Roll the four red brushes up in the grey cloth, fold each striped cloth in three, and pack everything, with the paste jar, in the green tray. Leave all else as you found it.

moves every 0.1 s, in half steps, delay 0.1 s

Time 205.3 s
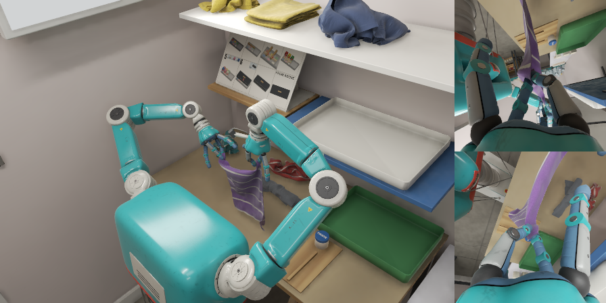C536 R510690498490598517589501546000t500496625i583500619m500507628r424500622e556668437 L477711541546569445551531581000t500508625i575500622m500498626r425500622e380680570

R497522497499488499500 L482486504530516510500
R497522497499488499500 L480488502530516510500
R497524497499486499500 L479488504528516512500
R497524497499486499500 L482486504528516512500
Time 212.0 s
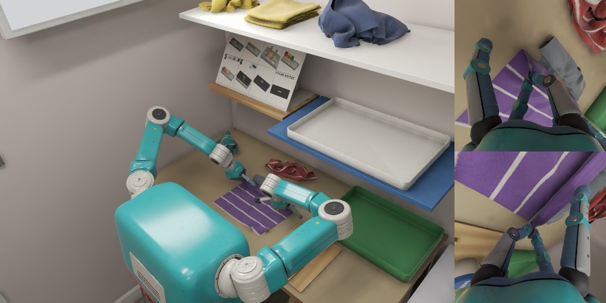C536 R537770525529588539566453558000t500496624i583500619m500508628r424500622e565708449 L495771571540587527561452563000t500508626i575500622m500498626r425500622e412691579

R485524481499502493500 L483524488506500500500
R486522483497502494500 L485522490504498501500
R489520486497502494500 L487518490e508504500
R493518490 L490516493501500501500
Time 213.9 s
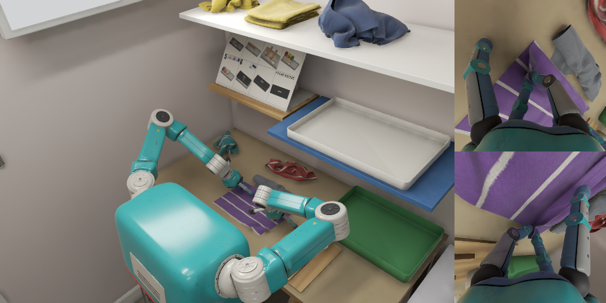C536 R533777522532586539563450560000t500496624i583500619m500508628r424500622e564712450 L492777569541586530562450560000t500508626i575500622m500498626r425500622e413694580

R502492493501484499500 L477494505499518499500
R503492492501482499500 L477494502500520497500
R502494490501482499500 L477496502501518499500
R502500490500482497500 L479500501503518500500
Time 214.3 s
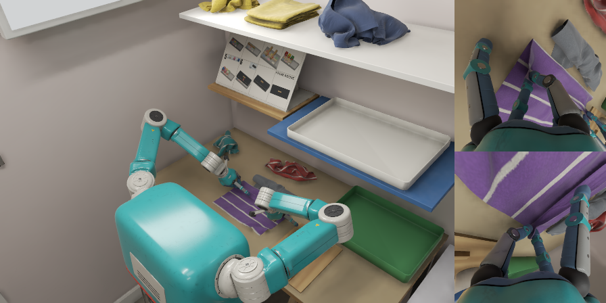C536 R532776521526586544554449566000t500496624i583500619m500508628r424500622e567711447 L489776569546585524569448551000t500508626i575500622m500498626r425500622e405694580

R500502492500482497500 L482504498501518499500
R500502492500484497500 L483506497501516499500
R500502492500486497500 L484504498501514501500
R503500492500490497500 L487504498501510501500
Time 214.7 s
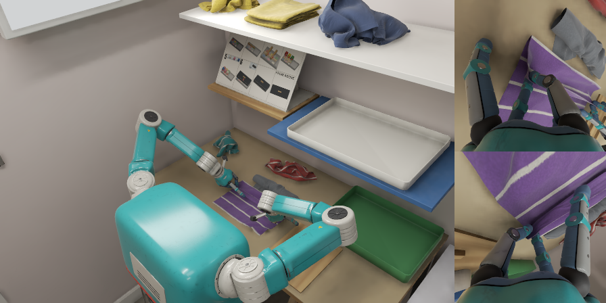C536 R531777520521585548544448573000t500496624i583500619m500508628r424500622e568711444 L486777568550584519574447541000t500508626i575500622m500498626r425500622e401694580

R502500493500494497500 L489502500501508501500
R503500494499498499500 L490502501
hold
hold
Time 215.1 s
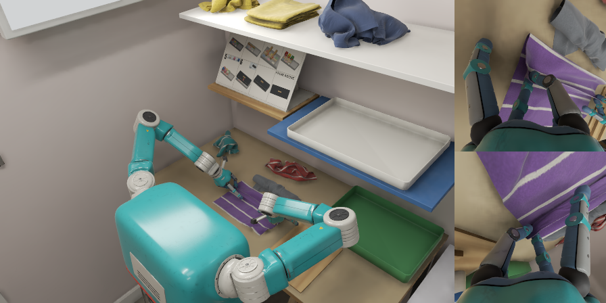C536 R530777519519585550540447575000t500496624i583500619m500508628r424500622e569711444 L486777567551585517577447536000t500508626i575500622m500498626r425500622e400694580

hold
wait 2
R507494499500506500500 L497498503497492500500e504494499
R507490502500514503500 L503494503494486500500
R508488503500520506500 L508488503494480500500
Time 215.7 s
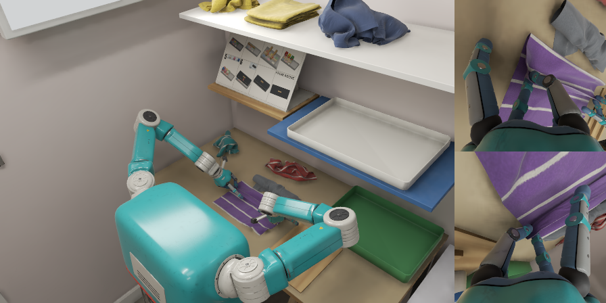C536 R531777520520585549544447573000t500496624i583500619m500508628r424500622e568711444 L486777567550585517575447541000t500508626i575500622m500498626r425500622e401693580

R507486504503524509500 L511486503492476500500
R506484506503528509500 L516486502490474498500
R507484507501528510500 L516486502490474498500
R505484509501526510500 L516486502490474498500
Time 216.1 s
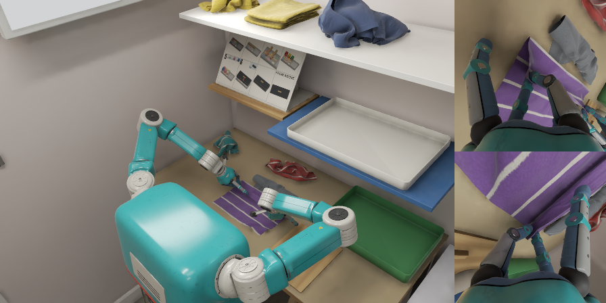C536 R532774521523586546560450562000t500496624i583500619m500508628r424500622e568711445 L490774568548585521565450557000t500508626i575500622m500498626r425500622e404693580

R505486509501526507500 L517486500492474500500
R507488510500526506500 L517488503493474501500
R508490511499526504500 L514492506494474503500
R511490512497526503500 L514494509497474503500e534494495
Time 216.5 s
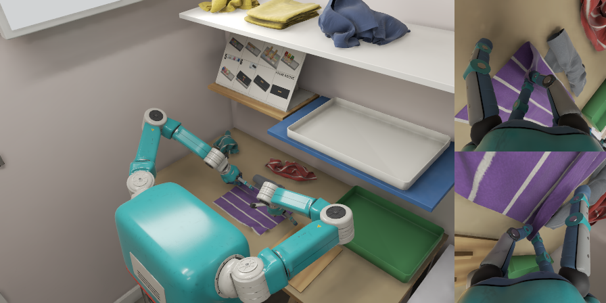C536 R534772524527587541574454549000t500496624i583500619m500508628r424500622e566711448 L493772569543587525553454571000t500508626i575500622m500500625r425500622e410693580

R510492513496526501500 L514496509499474504500
R510492513496526501500 L514496509497474506500
R510492513496526501500 L515496510497474506500
R511494512496524501500 L513496510499476504500
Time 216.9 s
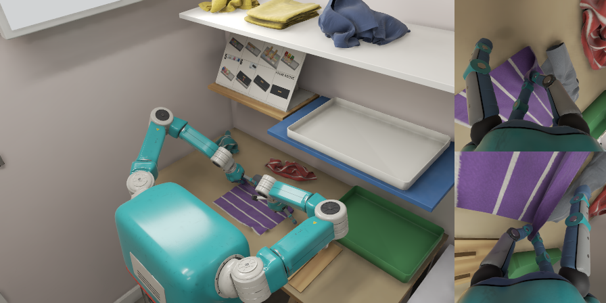C536 R537771526533589532583456535000t500496624i583500619m500508628r424500622e562711453 L497772572534589531539457581000t500508626i575500622m500500625r425500622e417692579

R508496509497520503500 L510496507500480503500
R506494506499516501500 L508496506500484503500
R504494504500510500500 L506496503499490501500
R503496503500506500500
